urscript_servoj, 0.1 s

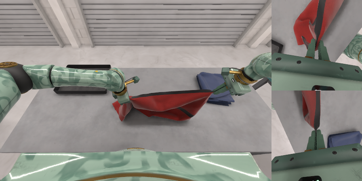R joints 54 79 -64 105 110 -81 -45, 404 -412 1111, 15 18 -97, 99 2 15, 3. L joints 75 27 -101 107 84 -78 32, 398 47 1044, 15 -19 -97, -96 -25 -10, 11. Torso joints 526. Base. Head 0 54. Camera 94 0 1554, 58 0 -81, 0 -100 0
servoj([0.9382, 1.3777, -1.1252, 1.8321, 1.9131, -1.4192, -0.7832]) # right
rq_move(249) # right
servoj([1.3036, 0.4744, -1.7574, 1.8604, 1.4661, -1.3536, 0.5515]) # left
rq_move(230) # left
set_torso([0.526])
set_base([0.000, 0.000, 0.0000])
set_head([-0.0010, 0.9480])

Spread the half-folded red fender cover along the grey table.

servoj([0.8916, 1.4003, -1.1410, 1.8231, 1.9009, -1.3659, -0.8299]) # right
rq_move(255) # right
servoj([1.2388, 0.4455, -1.7670, 1.8352, 1.4029, -1.3085, 0.5595]) # left
rq_move(243) # left
set_head([0.0011, 0.9480])
